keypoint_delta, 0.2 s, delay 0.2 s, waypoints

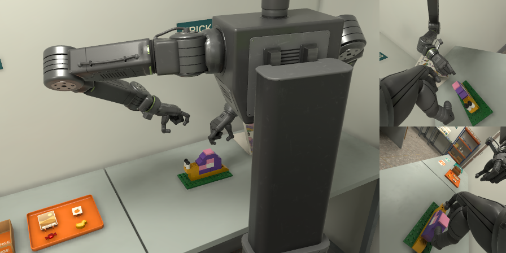R 92 666 1139, 0 100 0, -90 0 -44, 28, tips 13 12 90, 13 67 91, 5 37 62, -8 34 55, -18 33 49. L -62 584 1102, 21 97 9, -90 23 -38, 30, tips 13 -10 91, 13 -69 91, 5 -37 62, -8 -34 55, -18 -32 50. Base. Camera 817, -2 46 89, 100 3 0

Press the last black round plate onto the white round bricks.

R501485500502500501494499497t500499500i500502500m500500500r500500500l500500499 L501500500494501498502500502t499500500i500501500m500500499r500500499l500500500 B500500500
